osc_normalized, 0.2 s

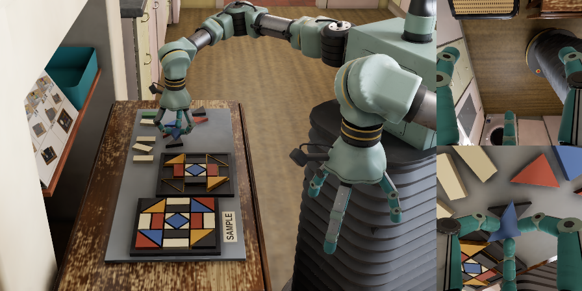R 393 -500 807, 0 0 -100, -99 13 0, 28, tips 0 -23 133, 18 10 132, -19 11 133. L 466 274 1052, 0 0 -100, 0 -100 0, 142, tips 0 82 147, 71 -41 147, -71 -41 147. Base. Camera 1002 745 1600, -44 -73 -52, -86 51 1

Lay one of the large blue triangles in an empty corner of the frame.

[0.142, 0.282, 0.000, -0.004, -0.015, 0.149, 0.81, 0.000, 0.000, 0.000, 0.000, 0.000, 0.000, 0.000, 0.000, 0.000, 0.000, 0.000, 0.000, 0.000, 0.000, 0.000, -1.00, 0.000, 0.000, 0.000, 0.000, 0.000, 0.000, 0.000, 0.000, 0.000, 0.000, 0.000, 0.000]
